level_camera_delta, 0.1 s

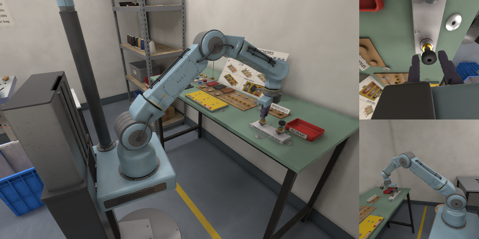R 394 449 794, 0 100 -1, -71 -1 -70, 36. Base. Camera 1386, -2 52 86, 100 3 0

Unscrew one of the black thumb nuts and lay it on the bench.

R505499492500560499501
